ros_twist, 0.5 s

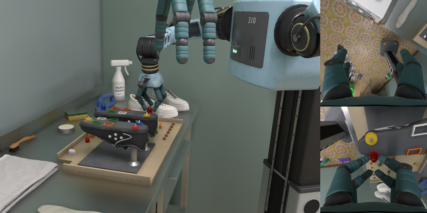R 329 -267 1077, -10 -14 -98, 82 -57 0, 19, tips 18 -17 130, 19 19 131, -19 10 128, -19 -10 128. L 430 388 1361, 0 0 -100, 0 -100 0, 112, tips 19 66 131, 19 -66 131, -19 -66 131, -19 66 131. Base. Camera 574 853 1413, -23 -93 -28, -97 23 3

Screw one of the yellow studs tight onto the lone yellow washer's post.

right_twist: {linear: {x: 0.018, y: -0.106, z: 0.044}, angular: {x: 0.03, y: 0.00, z: 0.61}}
right_gripper: {position: 0.021}
right_thumb: {thumb_x: 0.001, thumb_y: -0.003, thumb_z: 0.002}
right_index: {index_x: 0.000, index_y: 0.001, index_z: 0.004}
right_middle: {middle_x: 0.000, middle_y: 0.009, middle_z: 0.004}
right_ring: {ring_x: 0.000, ring_y: -0.009, ring_z: 0.004}
left_twist: {linear: {x: 0.000, y: 0.001, z: 0.000}, angular: {x: 0.00, y: 0.00, z: 0.00}}
left_gripper: {position: 0.112}
left_thumb: {thumb_x: 0.000, thumb_y: 0.000, thumb_z: 0.000}
left_index: {index_x: 0.000, index_y: 0.000, index_z: 0.000}
left_middle: {middle_x: 0.000, middle_y: 0.000, middle_z: 0.000}
left_ring: {ring_x: 0.000, ring_y: 0.000, ring_z: 0.000}
cmd_vel: {linear: {x: 0.000, y: 0.000}, angular: {z: 0.000}}
